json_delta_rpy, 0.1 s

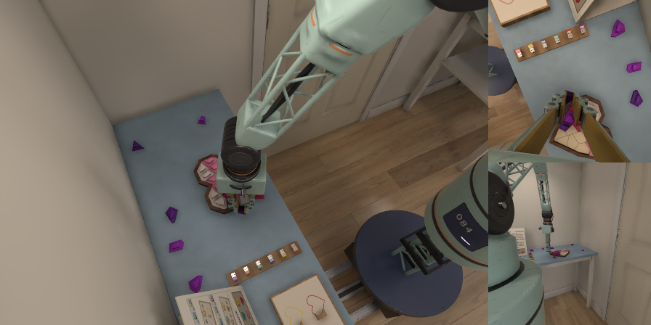R 703 -346 78, 1 1 -100, 88 -47 0, 18. Base. Camera 860 -7 986, -22 -45 -87, -90 43 1

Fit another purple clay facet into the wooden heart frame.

{"arm": {"position": {"x": -11.2, "y": -18.9, "z": -0.1}, "rotation": {"roll": 0.0, "pitch": 0.1, "yaw": -2.2}, "grip": 0.08}}
